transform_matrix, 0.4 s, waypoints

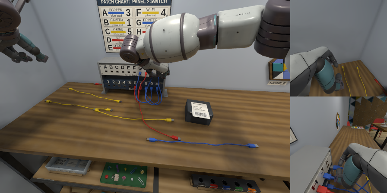R 878 -138 174, 51 -12 -85, -22 -97 0, 2, tips 24 41 133, 27 70 136, 9 56 79. L 768 386 314, 54 -11 -83, -19 -98 1, 14, tips 24 -34 133, 26 -82 135, 8 -54 93. Base. Head -5 34. Camera 263 -8 460, 83 -7 -56, -9 -100 0
right matrix: 0.832 -0.223 0.508 0.878 -0.190 -0.975 -0.116 -0.138 0.521 0.000 -0.853 0.174; gripper: 0.002; thumb: 0.024 0.041 0.133; index: 0.027 0.070 0.136; middle: 0.009 0.056 0.079
left matrix: 0.818 -0.187 0.544 0.768 -0.151 -0.982 -0.110 0.386 0.556 0.008 -0.831 0.314; gripper: 0.014; thumb: 0.024 -0.034 0.133; index: 0.026 -0.082 0.135; middle: 0.008 -0.054 0.093
base: 0.000 0.000 0.000
head: -0.086 0.592

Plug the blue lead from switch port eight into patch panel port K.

right matrix: 0.822 -0.224 0.524 0.881 -0.185 -0.975 -0.126 -0.140 0.539 0.006 -0.842 0.175; gripper: 0.000; thumb: 0.024 0.046 0.131; index: 0.028 0.065 0.133
left matrix: 0.818 -0.187 0.544 0.768 -0.151 -0.982 -0.111 0.386 0.555 0.008 -0.832 0.313; thumb: 0.025 -0.033 0.133; index: 0.026 -0.083 0.135; middle: 0.008 -0.054 0.092
head: -0.085 0.592
